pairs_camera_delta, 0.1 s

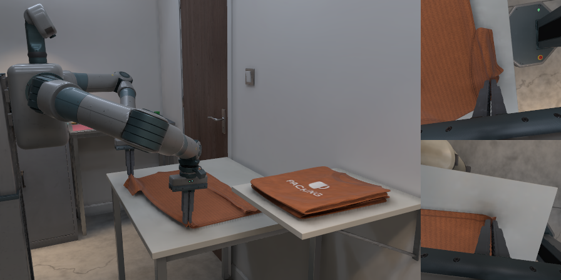R -84 285 1331, -4 98 21, -91 5 -41, 5. L -378 154 1759, -1 98 21, -91 8 -40, 4. Base. Camera 1411, -1 -97 -23

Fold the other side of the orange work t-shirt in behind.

R: position x=+7 y=-9 z=+1 rotation rx=-0.8 ry=-0.5 rz=+2.1 grip=-5 | L: position x=+18 y=-25 z=+3 rotation rx=-0.4 ry=-0.2 rz=+1.1 grip=-4 | base forward=+0 left=+0 turn_left=+0.0
